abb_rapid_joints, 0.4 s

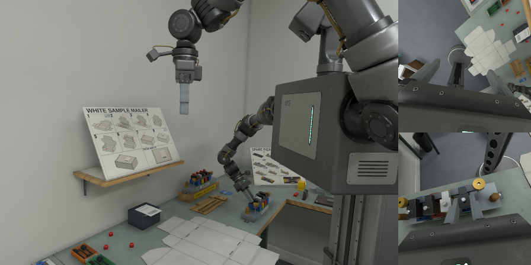R joints -4 78 -51 76 -72 20 115, 54 -579 84, -51 43 -75, 65 76 -1, 24. L joints 154 -6 -135 96 -27 58 -160, 457 10 591, 0 0 -100, 0 -100 0, 110. Torso joints 911. Camera 467 640 605, -8 -99 -12, -100 8 3
T_ROB_R: MoveAbsJ [-4.1,77.9,-50.6,75.7,-71.7,19.9,114.8], vmax, fine, tool0;
T_ROB_R: g_MoveTo 24.2;
T_ROB_L: MoveAbsJ [154.2,-6.1,-134.7,96.4,-27.2,57.9,-159.6], vmax, fine, tool0;
T_ROB_L: g_MoveTo 110.0;
Set_torso [911.5];

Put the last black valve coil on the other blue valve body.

T_ROB_R: MoveAbsJ [-4.6,78.4,-50.4,76.6,-71.0,19.7,115.6], vmax, fine, tool0;
T_ROB_R: g_MoveTo 39.2;
T_ROB_L: MoveAbsJ [154.2,-6.0,-134.8,96.5,-27.2,57.9,-159.7], vmax, fine, tool0;
